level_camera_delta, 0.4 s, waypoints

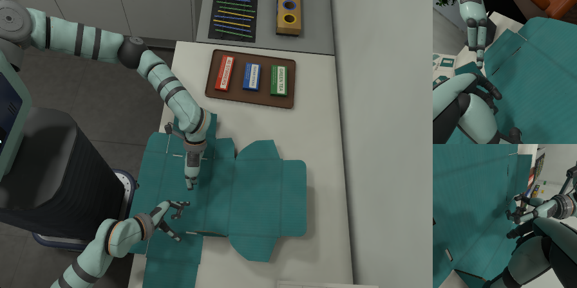R -66 857 166, 74 65 -18, 19 5 98, 61, tips 13 -11 103, 13 89 104, 5 37 62. L -48 899 308, 1 100 0, 0 0 100, 31, tips 13 -9 91, 13 -70 91, 5 -37 62. Base. Camera 941, 3 91 42, 100 -3 0

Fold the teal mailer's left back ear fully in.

R505503532512502549501t500500500i500501500m500500500 L547471611493482497501t500499499i500500500m500500501 B500500500
